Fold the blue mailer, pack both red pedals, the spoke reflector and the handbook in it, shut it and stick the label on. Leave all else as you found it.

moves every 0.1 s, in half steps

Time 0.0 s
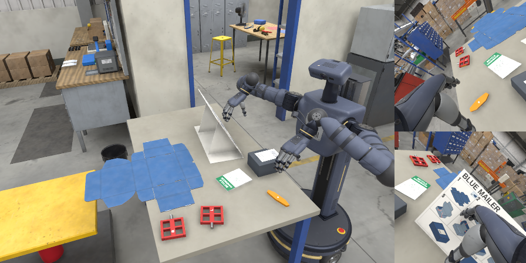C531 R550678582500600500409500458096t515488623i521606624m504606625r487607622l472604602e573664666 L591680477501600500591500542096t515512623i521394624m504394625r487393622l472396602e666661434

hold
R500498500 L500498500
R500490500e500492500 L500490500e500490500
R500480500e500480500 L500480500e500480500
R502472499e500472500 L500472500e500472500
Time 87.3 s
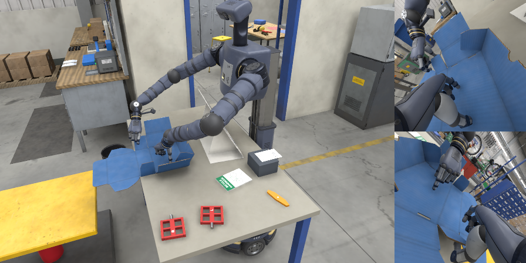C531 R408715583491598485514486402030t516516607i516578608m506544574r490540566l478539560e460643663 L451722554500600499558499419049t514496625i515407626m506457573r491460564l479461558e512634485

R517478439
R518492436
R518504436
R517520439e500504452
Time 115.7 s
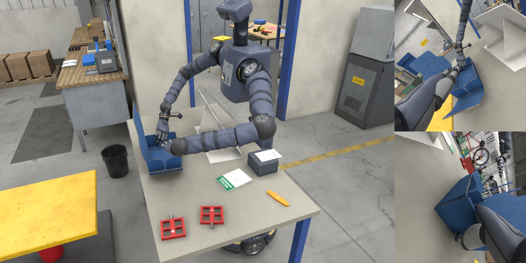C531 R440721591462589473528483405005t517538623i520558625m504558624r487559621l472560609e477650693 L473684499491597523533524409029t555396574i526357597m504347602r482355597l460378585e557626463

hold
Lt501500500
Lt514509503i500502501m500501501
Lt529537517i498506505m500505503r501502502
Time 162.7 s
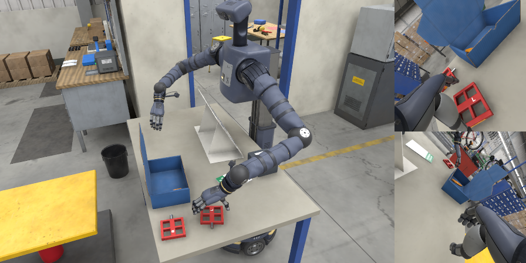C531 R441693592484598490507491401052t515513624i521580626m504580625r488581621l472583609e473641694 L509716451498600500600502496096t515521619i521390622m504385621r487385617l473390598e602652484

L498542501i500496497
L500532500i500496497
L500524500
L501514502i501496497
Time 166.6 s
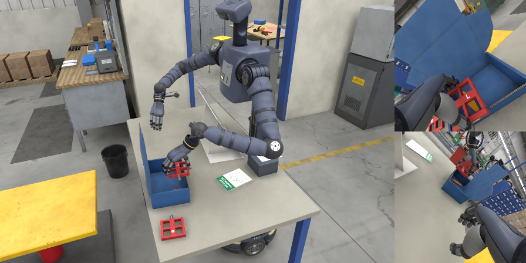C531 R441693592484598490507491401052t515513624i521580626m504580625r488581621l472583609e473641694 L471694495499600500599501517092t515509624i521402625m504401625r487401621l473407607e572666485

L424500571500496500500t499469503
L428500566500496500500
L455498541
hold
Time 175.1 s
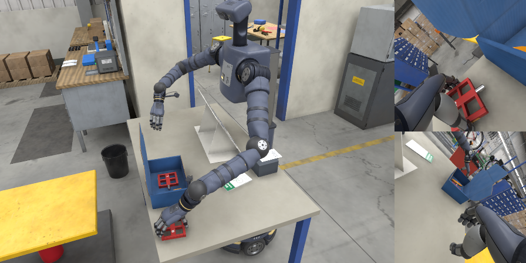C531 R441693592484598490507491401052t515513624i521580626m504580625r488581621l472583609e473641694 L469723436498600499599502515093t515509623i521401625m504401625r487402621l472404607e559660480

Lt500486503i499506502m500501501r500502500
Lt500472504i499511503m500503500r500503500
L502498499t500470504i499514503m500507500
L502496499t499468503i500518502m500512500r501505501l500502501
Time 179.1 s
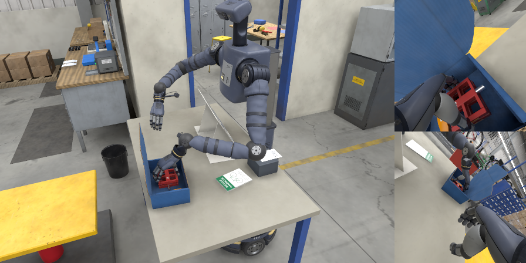C531 R441693592484598490507491401052t515513624i521580626m504580625r488581621l472583609e473641694 L457717509498600500598502519092t515508624i521402625m504401625r487401621l472407608e561675496

L500502500
hold
hold
Lt500477503i500513501m500508500r500503501
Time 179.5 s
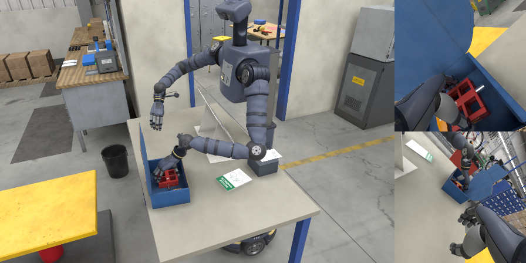C531 R441693592484598490507491401052t515513624i521580626m504580625r488581621l472583609e473641694 L457717509498600500598502519092t516508624i521401625m503401625r487401621l472407608e561675496

Lt500492502i500504501m500503500r500501500
Lt500501500i500499500m500499500r500499500l500499500
Lt500502499i500498500m500498500r500498500l500498499
Lt500502499i500497500m500497500r500496500l500497499
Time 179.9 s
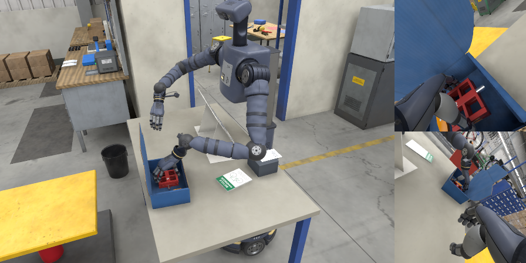C531 R441693592484598490507491401052t515513624i521580626m504580625r488581621l472583609e473641694 L457717509498600500598502519096t516511623i521399625m503400625r487400621l473407608e561675496

Lt500503499m500496500r500495500l500495498
L500500500t499506497i500492498m500492499r500491499l500490495
Lt499503498i500494498l500493496
Lt499501499r500496499
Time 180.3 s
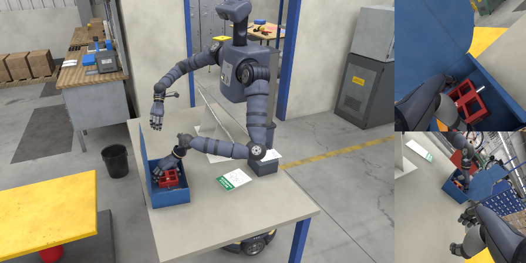C531 R441693592484598490507491401052t515513624i521580626m504580625r488581621l472583609e473641694 L457717509498600500598502519096t515515621i521392623m503392624r487391621l473400604e561675496

Ll500496498
Ll499495497
hold
L500498500l499496498
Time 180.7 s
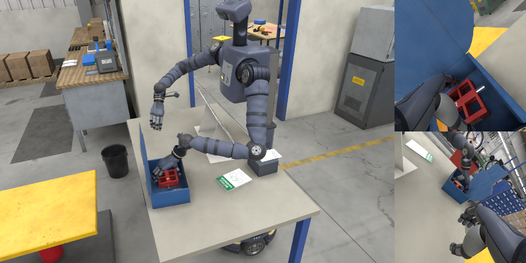C531 R441693592484598490507491401052t515513624i521580626m504580625r488581621l472583609e473641694 L457717509498600500598502519096t515515621i521391623m503391624r487391620l473398603e561675496

L500488500l499497498
L500472500
L500450500l499496498
L500430500l499497498
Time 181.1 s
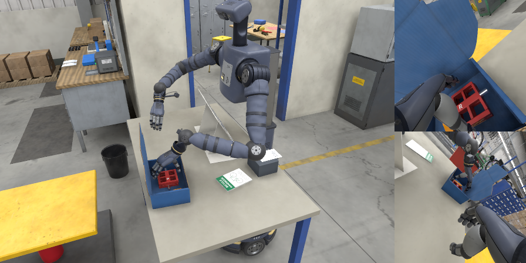C531 R441693592484598490507491401052t515513624i521580626m504580625r488581621l472583609e473641694 L457709509498600500598502519096t515515621i521391623m503391624r487391620l472396602e560674495

L502418499
L500420500l499497498
L501450502
L500482500
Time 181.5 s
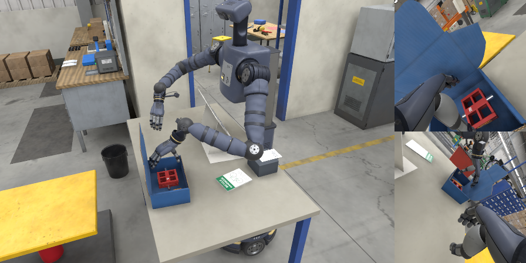C531 R441693592484598490507491401052t515513624i521580626m504580625r488581621l472583609e473641694 L457696509498600500598502520096t515515621i521391623m503391624r487390620l472395602e556671492

hold
hold
hold
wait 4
Le498510511
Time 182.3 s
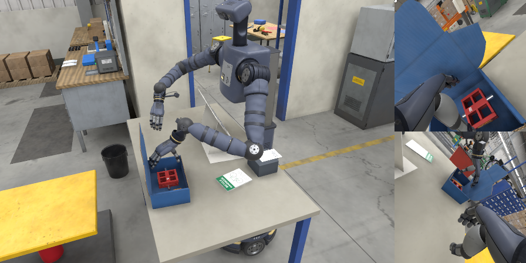C531 R441693592484598490507491401052t515513624i521580626m504580625r488581621l472583609e473641694 L457696509498600500598502519096t515515621i521391623m503391624r487390620l472395601e556671492

Le499522527
L498502501e497528540
Le498520530
L500500500
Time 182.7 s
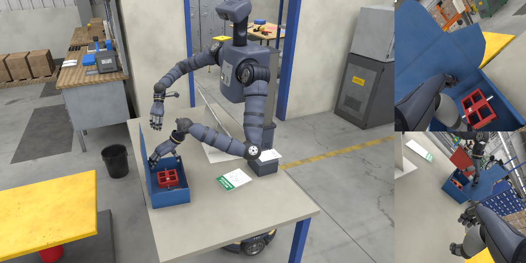C531 R441693592484598490507491401052t515513624i521580626m504580625r488581621l472583609e472641694 L457696509498600500598502519096t515515621i521391623m503391624r487390620l472394601e556676498

hold
hold
hold
hold
L534498497500516500500t500507497i500493496m501493496r500493496l500493495
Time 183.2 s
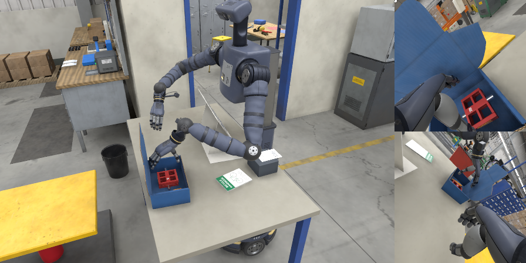C531 R441693592484598490507491401052t515513624i521580626m504580625r488581621l472583609e472641694 L457696509498600500598502519096t515515621i521391623m503391624r487390620l472394601e556676498

L567496492500532500500t499510495i500490494m501490494r500491494l501493495
L580494491500538500500t499509495m500491494r500492494
L578492492500538500500t498504497l500495496
L577494493500538500500t501501499
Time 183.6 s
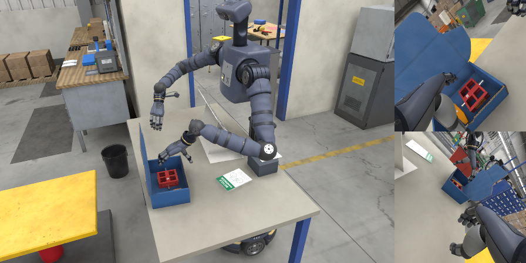C531 R441693592484598490507491401052t515513624i521580626m504580625r488581621l472583609e473641694 L472695507498600500600502494096t514524616i522382617m504381618r487382614l473387596e572669488

L575498494500538500500e579448463
L575500494499536498500e576444470
L575504494501536497500e572440472
L577510493502536499500t500501499
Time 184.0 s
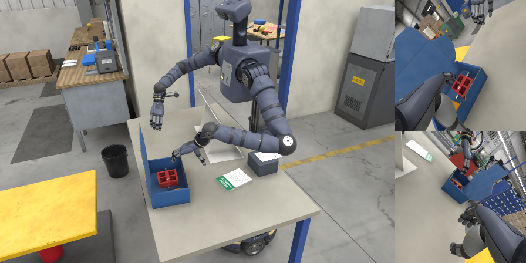C531 R441693592484598490507491401052t515513624i521580626m504580625r488581621l472583609e473641694 L486695506498600499595502470096t515524616i522381617m504381618r487381614l472384594e589657481

L577514493502536499500
L575518494500536500500
L574522492500536500500
L574528492499536498500e547470510
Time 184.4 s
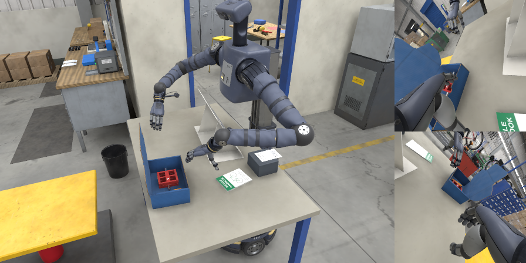C531 R441693592484598490507491401052t515513624i521580626m504580625r488581621l472583609e473641694 L503698505498600501584502446096t515525616i522381617m504381618r487381614l472384594e602645479

L576532491499538498500
L577534493499538498500
L577536493499536498500
L574536492499536498500
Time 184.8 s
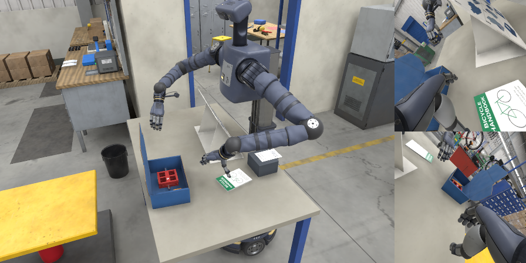C531 R441693592484598490507491401052t515513624i521580626m504580625r488581621l472583609e473641694 L521706503498600501564502423096t515525615i522381617m504381618r487381614l472384594e611641483

L569532493499536498500
L546520497500522500500
L516508499502508499500
hold
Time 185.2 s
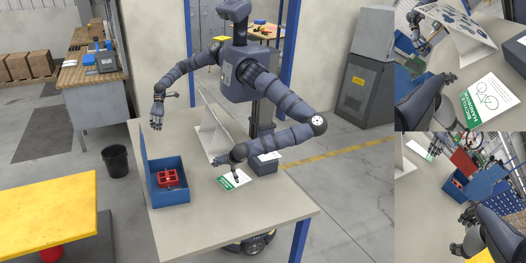C531 R441693592484598490507491401052t515513624i521580626m504580625r488581621l472583609e473641694 L531710502498600502550502413096t515525615i522381617m504381618r487381614l472384594e615639485

L497500499499500498500
hold
hold
L501524502
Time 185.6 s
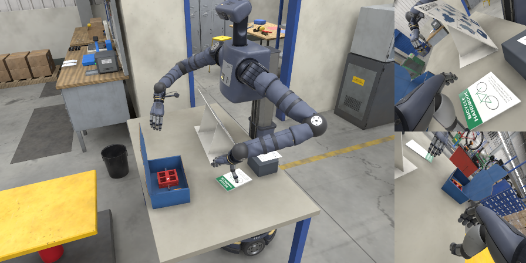C531 R441693592484598490507491401052t515513624i521580626m504580625r488581621l472583609e473641694 L531711502499600501550502413096t515525615i522381617m504381618r487381614l472384594e615639485

L501548502
L501550502
L500540500
L500534500
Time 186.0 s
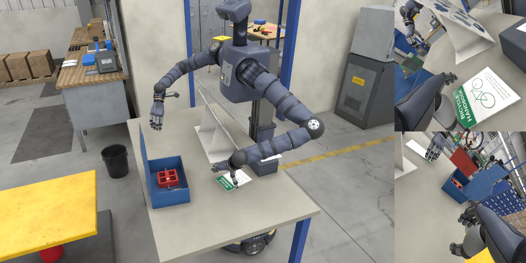C531 R441693592484598490507491401052t515513624i521580626m504580625r488581621l472583609e473641694 L531720502499600502550502413096t515525615i522381617m504381618r487381614l472384594e613643486

L500528500
L501516502
hold
hold
hold
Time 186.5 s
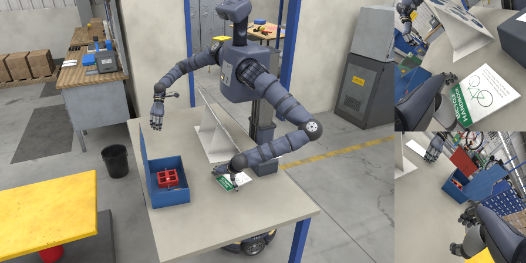C531 R441693592484598490507491401052t515513624i521580626m504580625r488581621l472583609e473641694 L531724502499600501550502413096t515525615i522381617m504381618r487381614l472384594e612645486

L499498498500498500500t500494504i500511506m500509505r500507505l500508506
Lt500488507i500514508m500512507r500510507l500511509
Li500514507m500512506r500511507l500511508
Lt500492504i500513503m500511503r500512504l500510506
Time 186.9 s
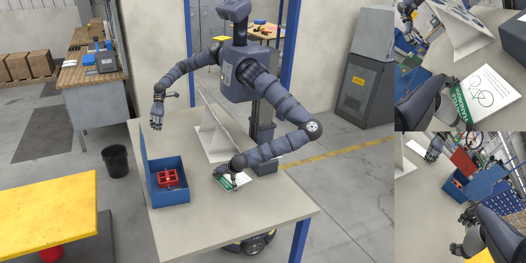C531 R441693592484598490507491401052t515513624i521580626m504580625r488581621l472583609e473641694 L531724502499600502550502414096t515515622i521395624m504392624r487392621l472395602e612645486

Lt500492503i500505501m500511502r500512502l500509505
L500500500t500499500i500496499m500510501r500511500
Lm500507501r501500500
Lt499496501i499507501m500501500r501500500l500502501
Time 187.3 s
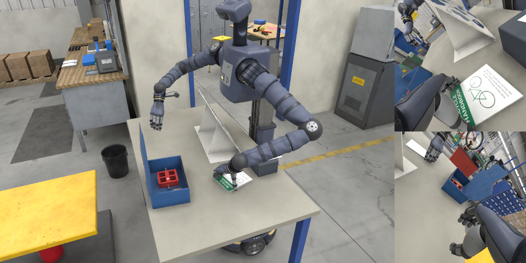C531 R441693592484598490507491401052t515513624i521580626m504580625r488581621l472583609e473641694 L531723502499600502550502414096t516516621i522393624m504398625r487399621l472403606e612645486

Lt499489503i499512502r500501500
Lm500501501r500501500
Li500505501m500502501r500501500
Lr500502501
Lt500491503
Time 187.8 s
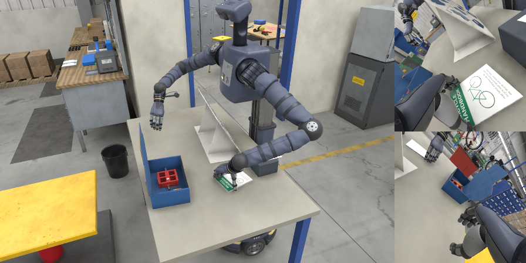C531 R441693592484598490507491401052t515513624i521580626m504580625r488581621l472583609e473641694 L531723502499600502550502414096t515514622i521398625m504398625r488399621l472404607e612645486

hold
Lr500501500
L501502497
L500502486500494500500
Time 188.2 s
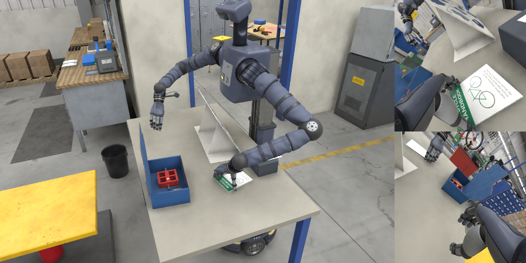C531 R441693592484598490507491401052t515513624i521580626m504580625r488581621l472583609e473641694 L531723502499600501551502414096t515514622i521398625m504398625r488399621l472404607e612645486

L499502469500486500500
L498504453500478500500
L498502439500472500500
L499502429500468500500
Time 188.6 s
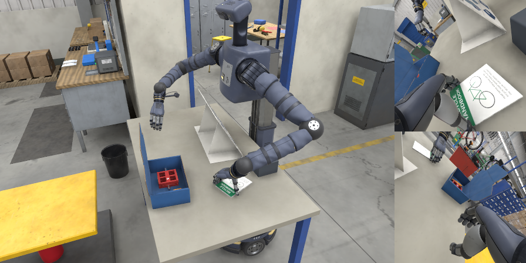C531 R441693592484598490507491401052t515513624i521580626m504580625r488581621l472583609e473641694 L530723493499600501563502422096t515514622i521398625m504398625r488399621l472404607e614645488

L499502422500466500500
L500502419500464500500
L499502417500462500500
L497502418500462500500
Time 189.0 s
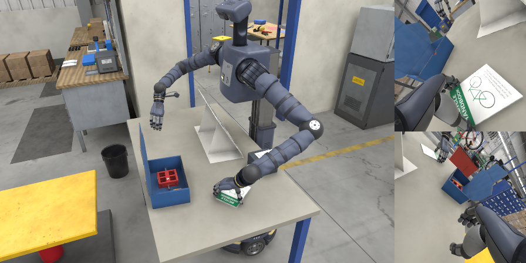C531 R441693592484598490507491401052t515513624i521580626m504580625r488581621l472583609e473641694 L530723474499600501583502444096t515514622i521398625m504398625r488399621l472404607e614646489

L497502418500462500500e494502494
L497502418500464500500
L499502417498464501500
L499502417498464501500
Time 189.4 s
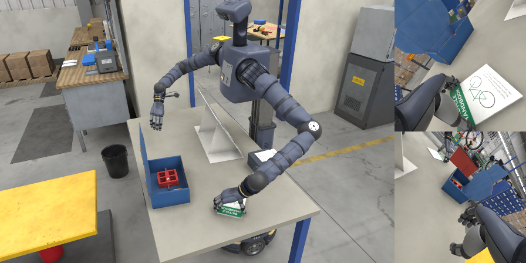C531 R441693592484598490507491401052t515513624i521580626m504580625r488581621l472583609e472641694 L530723457498600500595502468096t515514622i521398625m504398625r488399621l472404607e612647488

L497500418500462500500
L498500420500462500500
L498500420498464501500
L498500420498464501500e477500484
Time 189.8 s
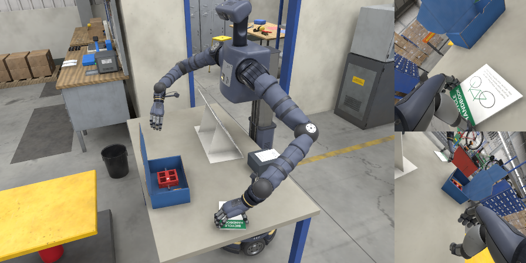C531 R441693592484598490507491401052t515513624i521580626m504580625r488581621l472583609e472641694 L529723439499600500600501496096t515514622i521398625m504398625r488399621l472404607e609649486

L496500421498464501500e475498480
L496500428500468500500e475500483
L497500437500472500500e477502486
L499500448498476501500e481500489
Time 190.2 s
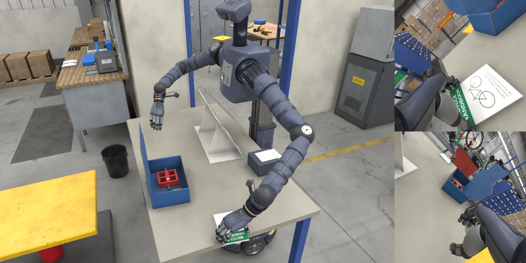C531 R441693592484598490507491401052t515513624i521580626m504580625r488581621l472583609e473641694 L528723425499600500598501519096t515514622i521398625m504398625r488399621l472404607e603648482

L500498457498480501500e485500491
L498498461498482501500e485500491
L499498465498484501500e485502491
L497498478498490501500e491498494
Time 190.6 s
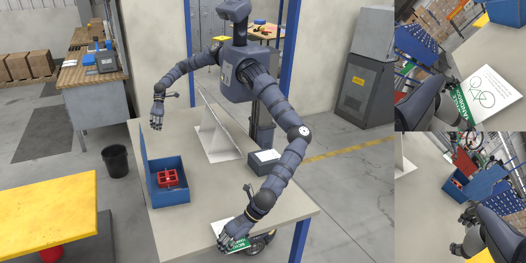C531 R441693592484598490507491401052t515513624i521580626m504580625r488581621l472583609e473641694 L528723417498600499595502531096t515514622i521398625m504398625r488399621l472404607e599648480

L500500493500496500500
L500498500
hold
Lt498491503i500506502r500502500
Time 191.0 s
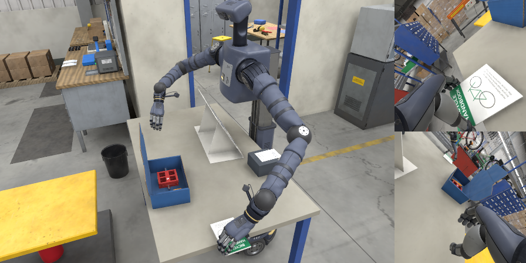C531 R441693592484598490507491401052t515513624i521580626m504580625r488581621l472583609e473641694 L528723416499600499595502532096t515514622i521398625m504398625r488399621l472404607e599648479

hold
Lt499495502i500503501m500501500r500501500
Lt501500500i500500499m500499500r500499500
Lt501502499i500498499m500498500r500498500l500499499
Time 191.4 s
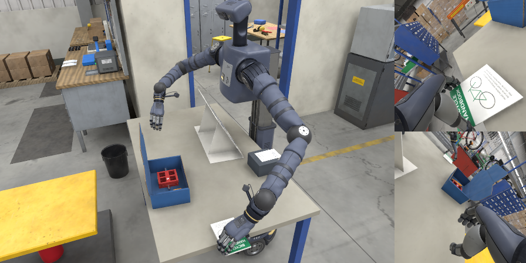C531 R441693592484598490507491401052t515513624i521580626m504580625r488581621l472583609e473641694 L528723416499600499595502532096t514515622i521398624m504397625r488399621l472404607e599648479

Lt501503499i500497500m500497500r500496500l500497499
Lt500504498i500496500m500496500r500495500l500496498
Lt500505497i500492497m500492498r500490497l500492496
Lt500501499m500494497l500493496
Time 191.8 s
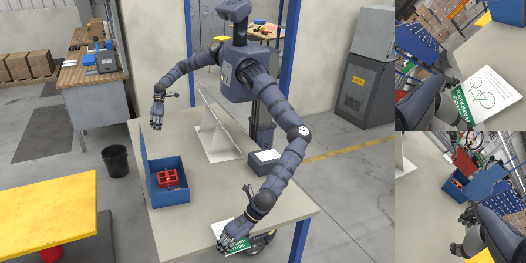C531 R441693592484598490507491401052t515513624i521580626m504580625r488581621l472583609e473641694 L528723416499600499595502532096t515520619i521393624m504391624r488391620l472398603e599648479

Li500495497r500495498l500494496
Lt500498501l500496497
Ll499493496
hold
Lt500499500l499496497
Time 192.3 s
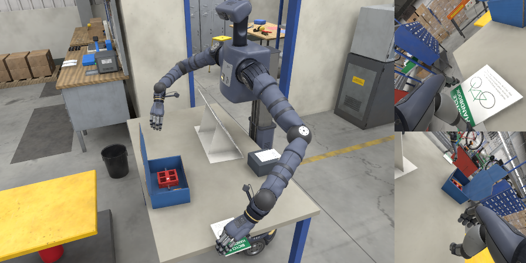C531 R441693592484598490507491401052t515513624i521580626m504580625r488581621l472583609e473641694 L528723416499600499595502532096t515518620i521392623m504389622r487388619l472392600e599648479

Ll499497498
hold
Li500496498
Ll501500500
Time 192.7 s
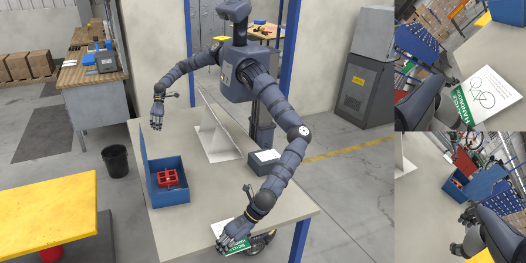C531 R441693592484598490507491401052t515513624i521580626m504580625r488581621l472583609e473641694 L528723416499600499595502532096t515517620i521392623m504389622r487388619l471390598e599648479

L500504500l500501501
L500512500
L500518500
L500518500
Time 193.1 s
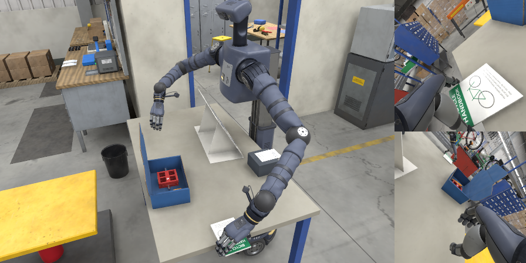C531 R441693592484598490507491401052t515513624i521580626m504580625r488581621l472583609e473641694 L528725416499600499595502532096t515517620i521392623m504389622r487388619l471391599e598649480

L500518500
L501518502i500493497
L501514502i501493496
L500506500i501494496
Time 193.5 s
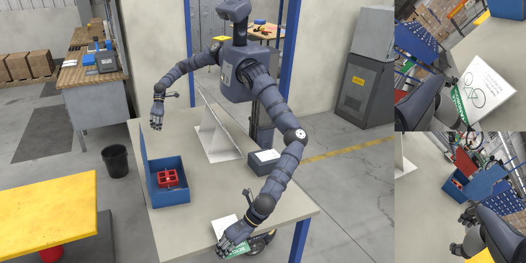C531 R441693592484598490507491401052t515513624i521580626m504580625r488581621l472583609e473641694 L528729416498600499595502532096t515518620i521388622m504389622r487388619l471391599e596652480

Li500501499
Li500501499
Li500501498
hold
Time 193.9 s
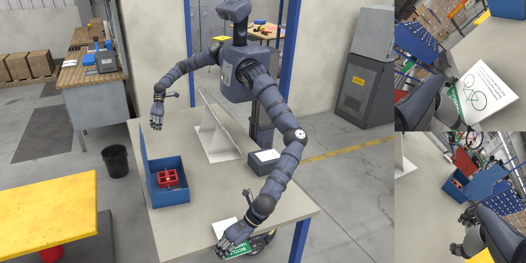C531 R441693592484598490507491401052t515513624i521580626m504580625r488581621l472583609e473641694 L528729416498600499595502532096t515518620i521389622m504389622r487388619l471391599e596652480

Li500504502m500508503r500508503l501510506
Li500496499m500511503r500512503l501513507
L500500500i500496498m500511502r500511502
Li500497497m500511500r500511501
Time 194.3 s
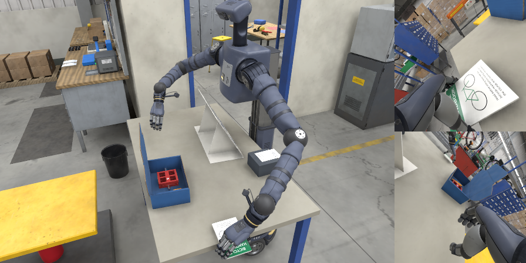C531 R441693592484598490507491401052t515513624i521580626m504580625r488581621l472583609e473641694 L528729416498600499595502532096t515518620i521388622m504399625r487398621l472403606e596652480

Lt500499500i500498498m500506500r500501500l500499500
Lt500490503i500510504m500499500r500501500
Lt499480505i500514505m500500501r500502500
Lt499474506i500516505m500503501r500504501
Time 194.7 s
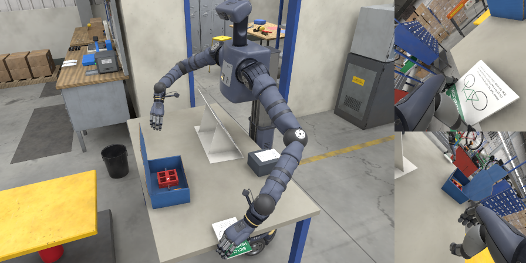C531 R441693592484598490507491401052t515513624i521580626m504580625r488581621l472583609e473641694 L528729416498600499595502532096t516516621i521391623m504401625r487399621l472402605e596652480

Lt499477504m500506500r501505501
Lt499478504i500514504r501506501
hold
hold
L500464500
